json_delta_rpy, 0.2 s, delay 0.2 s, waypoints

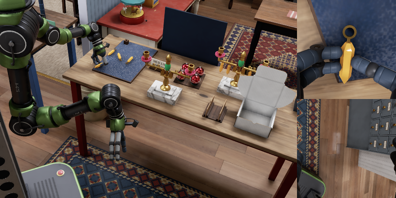R 344 -412 209, -17 -61 -77, -51 -62 60, 126, tips 0 -75 146, 12 74 147, -12 74 147. L 535 429 16, 0 0 -100, 39 -92 0, 11, tips 0 14 129, 12 -14 130, -12 -14 131. Base. Camera 53 -1187 1221, 35 67 -66, 91 -42 5

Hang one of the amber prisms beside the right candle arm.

{"right": {"position": {"x": 0.1, "y": 0.6, "z": -0.2}, "rotation": {"roll": 0.2, "pitch": -0.3, "yaw": 0.6}, "thumb": {"thumb_x": 0.0, "thumb_y": 0.1, "thumb_z": 0.0}, "index": {"index_x": 0.0, "index_y": -0.1, "index_z": 0.0}, "middle": {"middle_x": 0.0, "middle_y": -0.1, "middle_z": 0.0}}, "left": {"position": {"x": -0.1, "y": -2.5, "z": 17.2}, "rotation": {"roll": 0.0, "pitch": 0.0, "yaw": 0.4}, "grip": 0.00, "thumb": {"thumb_x": 0.0, "thumb_y": -3.4, "thumb_z": -1.8}, "index": {"index_x": 0.0, "index_y": 2.4, "index_z": -1.4}, "middle": {"middle_x": 0.0, "middle_y": 2.8, "middle_z": -1.3}}, "base": {"forward": 0.2, "left": -0.3, "turn_left": 0.0}}
